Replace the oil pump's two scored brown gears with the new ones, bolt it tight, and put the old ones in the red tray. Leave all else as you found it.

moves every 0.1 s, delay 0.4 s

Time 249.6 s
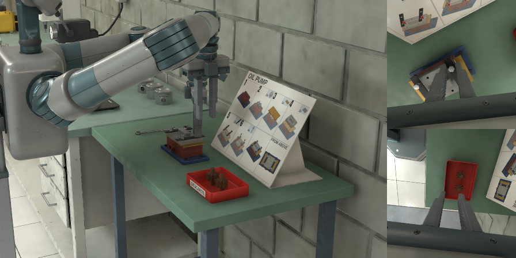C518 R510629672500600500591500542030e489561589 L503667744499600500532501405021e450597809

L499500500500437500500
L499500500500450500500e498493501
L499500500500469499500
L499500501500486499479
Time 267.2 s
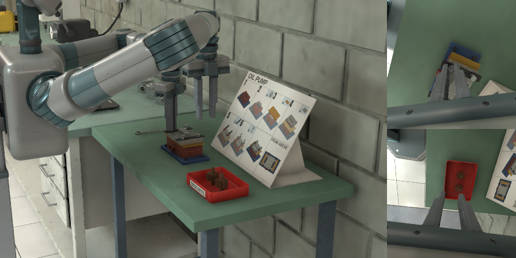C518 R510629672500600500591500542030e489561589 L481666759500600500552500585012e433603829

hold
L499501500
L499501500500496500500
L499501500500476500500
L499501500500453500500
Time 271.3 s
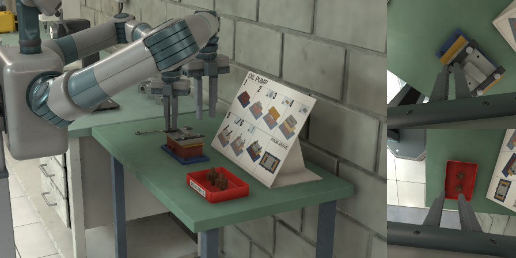C518 R509629672500600500591500542030e489561589 L480666759500600500586500449012e433590828

L499501500500571500500
L499501500500570500500
L499501500500570500500e501506500
L499501500500571500500
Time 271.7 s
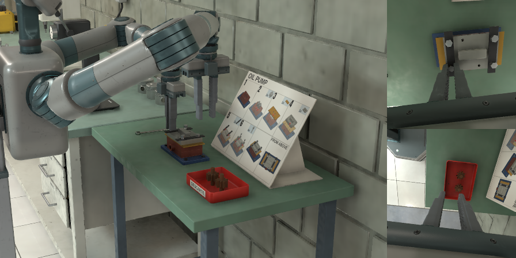C518 R509629672500600500591500542030e489561589 L480666759500600500520500402012e433593828

L499501499500571500500
L499501499500571500500
L499501499499570500500e500506501
L499501499499571500500
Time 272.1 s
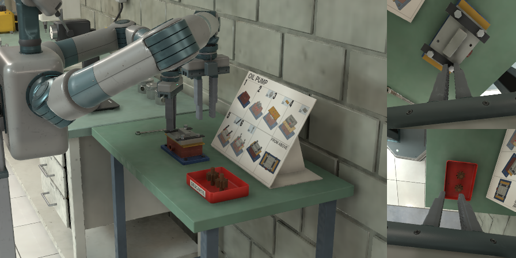C518 R509629672500600500591500542030e489561589 L480666759500600501441500419012e433595829

L499501499499571500500
L499501499500571500500
L499501499499570500500e499505502
L499501499499570500500
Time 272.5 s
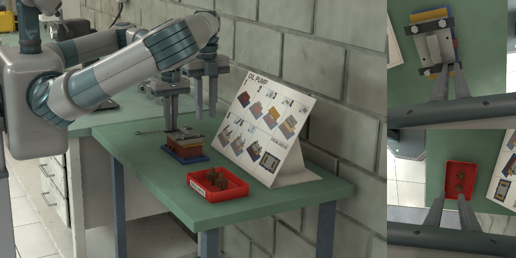C518 R509629672500600500591500542030e489561589 L480666759500600501402500478012e433598829

L499501499499571500500
L498501499500571500500
L498501499500571500500
L498501499499570500500e500503500
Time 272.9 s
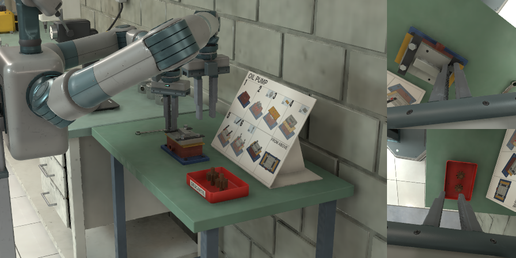C518 R509629672500600500591500542030e489561589 L481666759500600500424500566012e433600829

L498501499499570500500
L498501499499569500500
L498501499500552500500
L498501500500530500500
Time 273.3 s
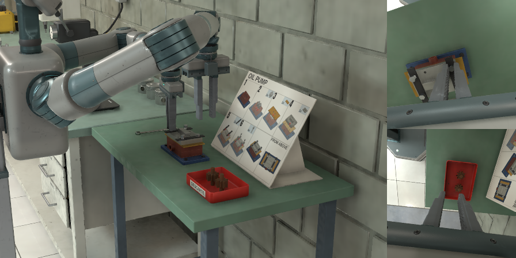C518 R510629672500600500591500542030e489561589 L481666759500600500487500599012e434602829

hold
hold
hold
L498501500500500500510
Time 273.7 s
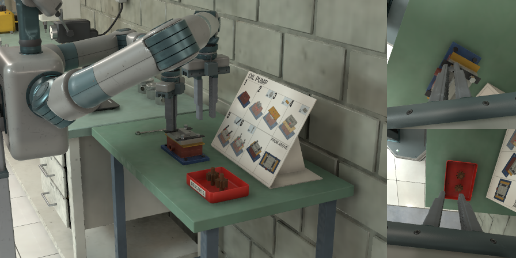C518 R510629672500600500591500542030e489561589 L481666759500600500550500587012e434603829

L498501500500500500509
hold
L499500500
L499500500500498500500
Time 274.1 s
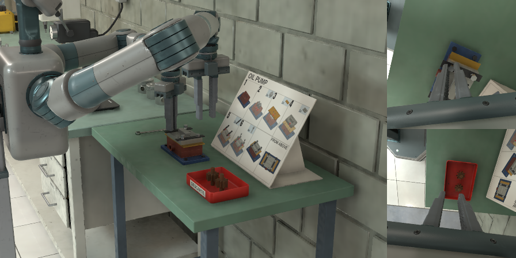C518 R510629672500600500591500542030e489561589 L480666759500600500552500585021e434604829

L499500500500480500500
L499500500500457500500
L499501500500438500500e499495501
L499501500500430500500
L499501500500428500500
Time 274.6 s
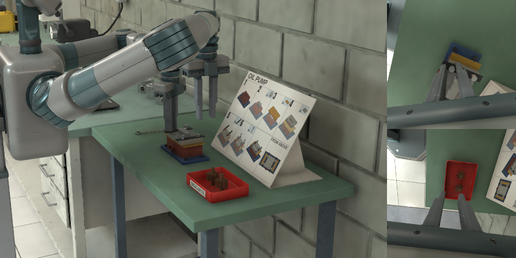C518 R509629672500600500591500542030e489561589 L480666759500600500551500586021e434604829

L499501500500427500500e500493499
L499500500500427500500
L499500501500427500500
L499500500500428500500
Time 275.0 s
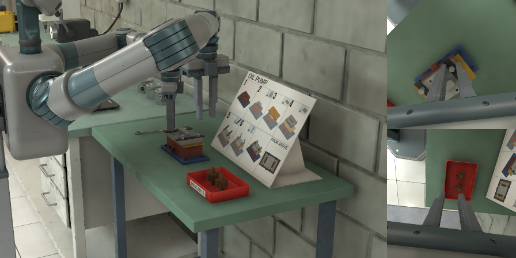C518 R509629672500600500591500542030e489561589 L480666759500600500485500599021e434602829

L499501500500428500500e500492499
L499501500500427500500
L499500500500427500500
L499500500500427500500
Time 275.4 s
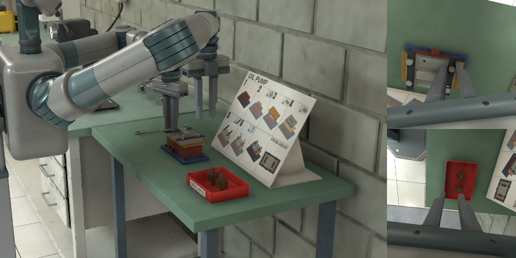C518 R509629672500600500591500542030e489561589 L480666759500600500415500553021e433600829

L499500501500427500500e500491498
L499501501500427500500
L499501500500428500500
L498500500500428500500
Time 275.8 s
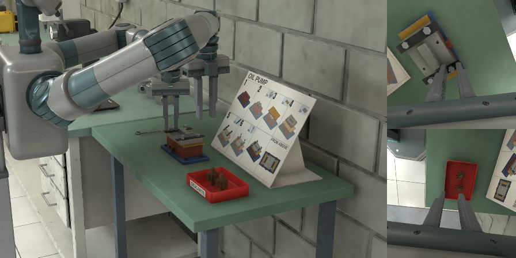C518 R509629672500600500591500542030e489561589 L480666758500600500404500471021e433598829

L499500500500428500500e500491498
L499500500500427500500
L499501500500427500500
L498501500500427501500e500491498
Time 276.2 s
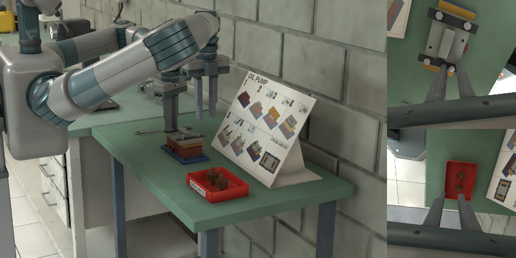C518 R509629672500600500591500542030e489561589 L480666759500600500459500409021e433596829

L499501500500427500500
L499500500500428500500
L499500500500433500500
L499500500500440500500e499492499
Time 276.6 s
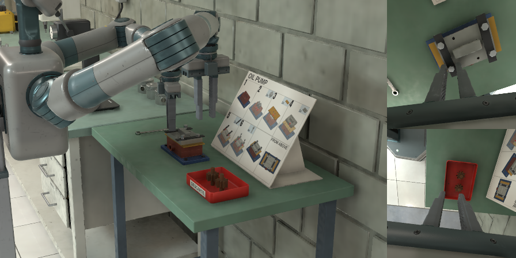C518 R509629672500600500591500542030e489561589 L480667759500600500551501414021e433593828

L499500500500457500500
L499501499500476499479
L498501500
hold
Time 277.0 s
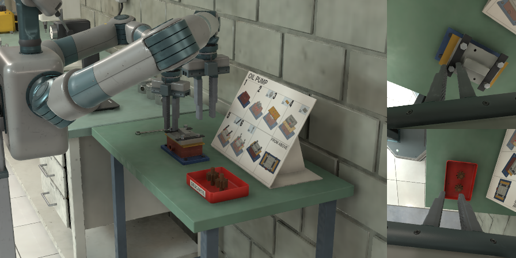C518 R509629672500600500591500542030e489561589 L480666759499600500595501469021e433590828

hold
L499501500500501500500
L499501500500517500500
L499501500500539500500
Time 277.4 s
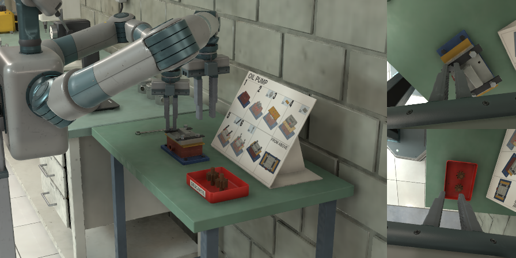C518 R509629672500600500591500542030e489561589 L480666759500600500600500498012e433589828

L499501500500559500500e501507501
L499501500500568500500
L499501500500570500500
L499501500500570500500
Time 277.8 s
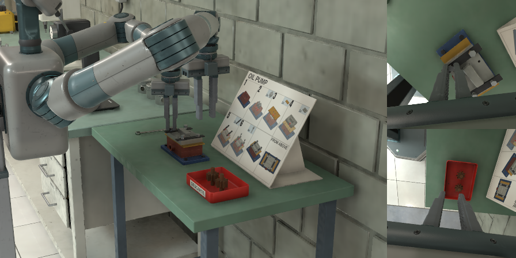C518 R509629672500600500591500542030e489561589 L480666759500600500598500481012e433590828

L499501500500570500500e500507502
L499501500500571500500
L499501500500571500500
L499501500500571500500
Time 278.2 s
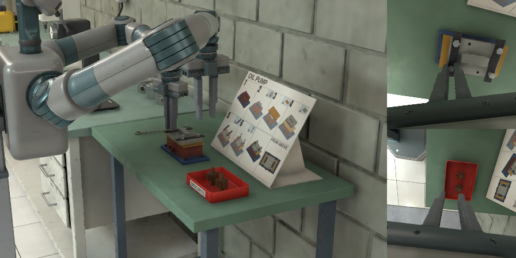C518 R509629672500600500591500542030e489561589 L480666759500600500555500416012e433593828

L500501500500571500500e501506500
L500501499500571500500
L499501499500570500500
L499501499500570500500
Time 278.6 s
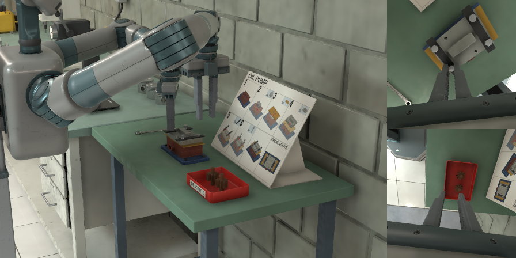C518 R509629672500600500591500542030e489561589 L480666759500600500475500403012e433595829

L499501499500570500500e500505501
L499501499499571500500
L499501499499571500500
L499501499499571500500
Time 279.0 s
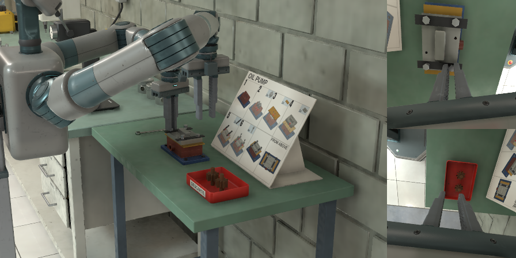C518 R509629672500600500591500542030e489561589 L480666759500600501412500453012e433598829

L499501499500571500500e500505501
L498501499500571500500
L498501499500571500500
L498501499499570500500
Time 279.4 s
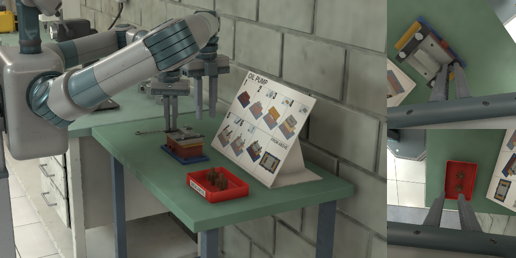C518 R510629672500600500591500542030e489561589 L481666759500600500410500543012e433600829

L498501499499570500500e501505499
L498501499499570500500
L498501499500571500500
L498501499500559500500
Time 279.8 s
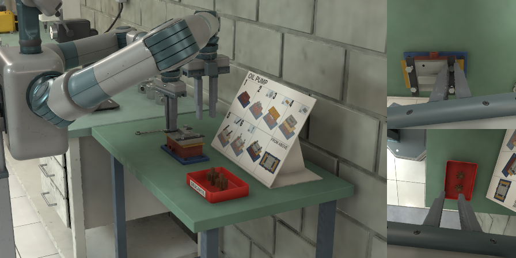C518 R510629672500600500591500542030e489561589 L481667759500600500471500596012e433602829

L498501500500536500500
hold
L498501500500504501500
hold
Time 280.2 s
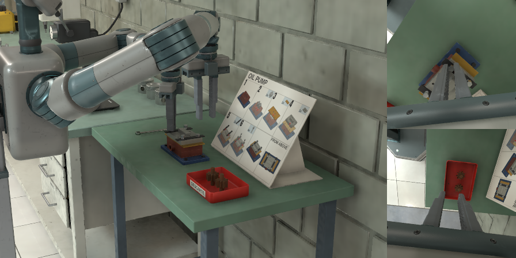C518 R510629672500600500591500542030e489561589 L481667759500600500540500592012e434604829

hold
hold
L498501500500500500510
L498501500500500500509
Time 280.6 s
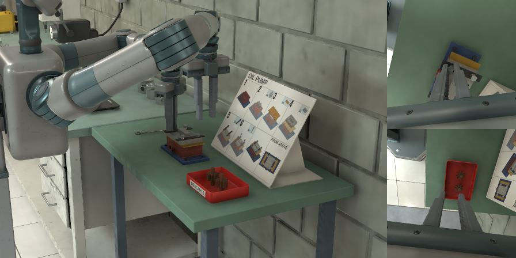C518 R509629672500600500591500542030e489561589 L481667759500600500552500585012e434604829

hold
L499500500
L499500500500496500500
L499500500500476500500e499496501
L499500500500453500500
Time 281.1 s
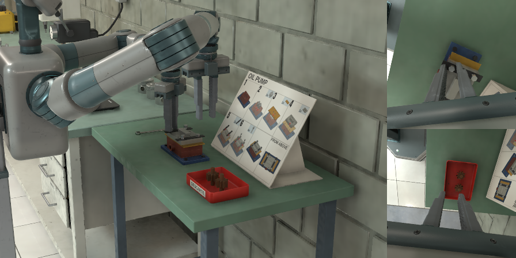C518 R509629672500600500591500542030e489561589 L480667759500600500552500585021e434604829

L499500500500436500500
L499501500500429500500e500493499
L499501500500428500500
L499501500500427500500
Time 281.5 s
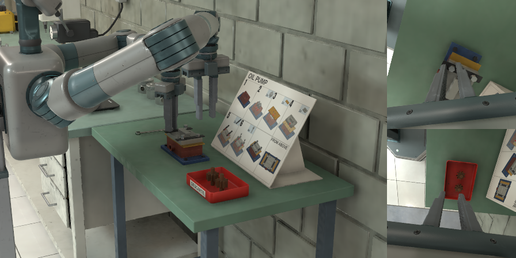C518 R509629672500600500591500542030e489561589 L480667759500600500532500595021e434603829

L499500500500427500500
L499500501500427500500e499493500
L499500501501427500500
L499500500501427500500
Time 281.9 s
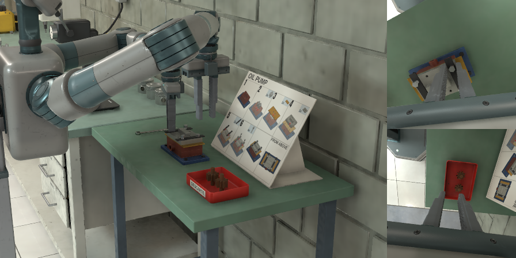C518 R509629672500600500591500542030e489561589 L480667758500600500460500592021e433602829

L499501500500427500500
L499501500500428500500e500493499
L499501500500428500500
L499500501500427500500
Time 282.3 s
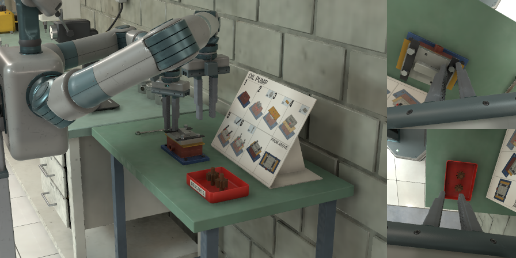C518 R509629672500600500591500542030e489561589 L480667759500600500402500520021e433599829

L499501500500427500500e499492500
L499500500500427500500
L499500500500428500500
L498500500500428500500
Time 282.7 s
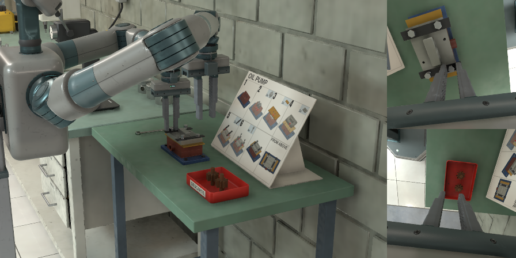C518 R509629672500600500591500542030e489561589 L480667759500600500421500439021e433597829

L499501500500427500500e500492498
L499501500500427500500
L499501500500427500500
L498500500500428500500e499491499
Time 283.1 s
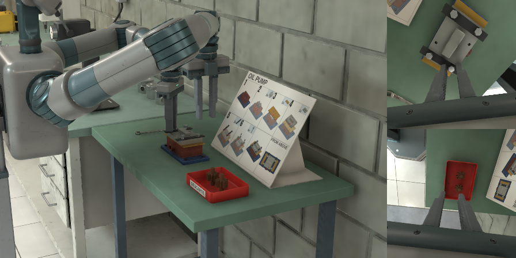C518 R509629672500600500591500542030e489561589 L480667759500600500494500400021e433595829

L499500500500428500500
L499500500500434500500e499489498
L499501500500443500500
L499501500500462500500
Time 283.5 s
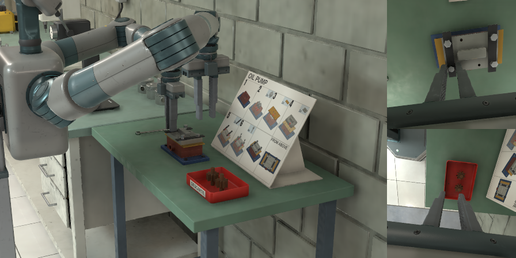C518 R509629672500600500591500542030e489561589 L480667759500600500564500423021e433592828

L499500500500480500479
hold
hold
hold
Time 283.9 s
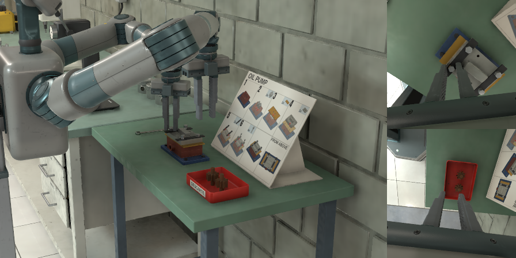C518 R509629672500600500591500542030e489561589 L480667759500600500599501487021e433589828

L499500500500503500500
L499501500500521500500
L499501500499543500500
L499501500499561500500e500507502
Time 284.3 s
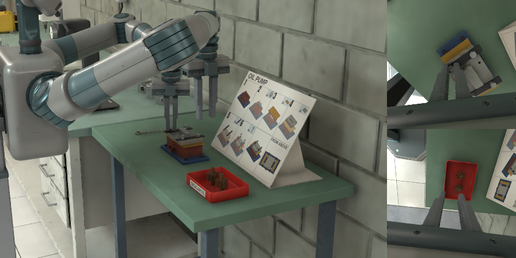C518 R509629672500600500591500542030e489561589 L480667759499600500600501498012e433589828

L499501500499568500500
L499501500500570499500
L499501500500570499500
L499501500500571499500e500507502
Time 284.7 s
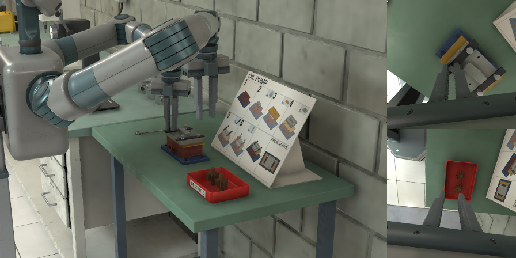C518 R509629672500600500591500542030e489561589 L480667759499600500591501460012e433591828

L499501500500571500500
L499501500500571500500
L499501500500570500500
L499501500500570500500e501506500
